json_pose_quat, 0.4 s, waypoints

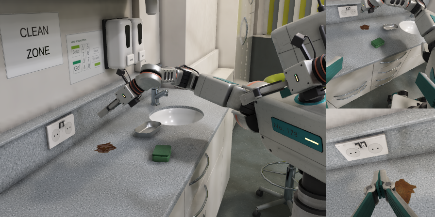R 685 -520 168, 60 -49 -63, -66 -75 -4, 0. L 398 68 350, 14 -83 -53, -99 -14 -4, 144. Camera 998 724 590, -40 -86 -30, -91 43 0
{"right": {"position": [0.685, -0.520, 0.168], "rotation": [0.134, 0.841, -0.326, 0.411], "gripper": 0.000}, "left": {"position": [0.398, 0.068, 0.350], "rotation": [0.302, 0.655, -0.581, 0.377], "gripper": 0.144}}

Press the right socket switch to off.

{"right": {"position": [0.776, -0.543, 0.130], "rotation": [0.167, 0.831, -0.343, 0.405]}, "left": {"position": [0.399, 0.068, 0.350], "rotation": [0.303, 0.654, -0.581, 0.377]}}
